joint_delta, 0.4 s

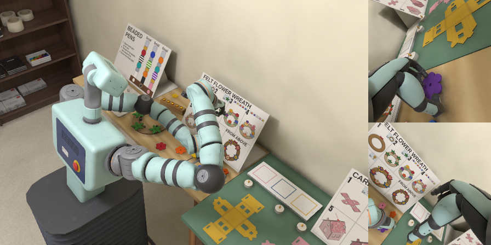R joints 95 97 -38 123 132 -112 91, 436 -282 360, 0 0 -100, 100 0 0, 61, tips 13 -11 103, 13 89 104, 5 37 63. L joints 98 -7 -87 57 74 -48 53, 448 -292 6, 2 -4 -100, -52 85 -4, 26, tips 13 -13 91, 13 -66 92, 5 -36 59. Torso joints 174. Base. Camera -312 -992 1253, 48 57 -66, 77 -64 0

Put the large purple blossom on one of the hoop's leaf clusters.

R501499500500500499501499t500500500i501500500m500500500 L524581513630494445585498t500498500i500501499m500500501 B500500500
